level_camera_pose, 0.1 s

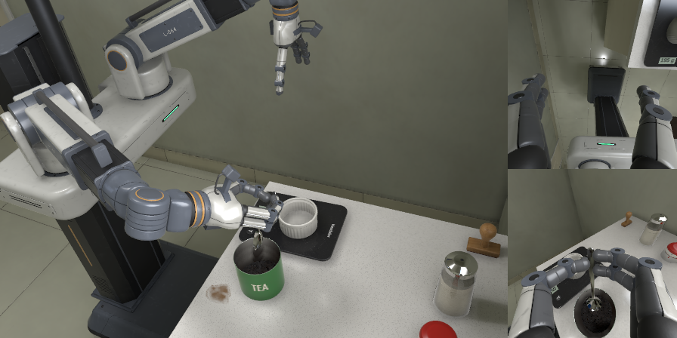R -45 605 615, 77 45 46, 49 5 -87, 3, tips 0 -12 130, 12 8 131, -12 7 131. L 16 583 1036, 1 100 0, -44 0 -90, 126, tips 0 75 145, 12 -74 147, -12 -74 147. Camera 827, -9 65 76, 99 13 0
R489651404577545546549505413003t500500500i500500500m500500500 L504646509501600500456500410126t500500500i500500500m500500500

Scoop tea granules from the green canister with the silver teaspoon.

R489659404578546543547504412000t500504498i500497499m500498498
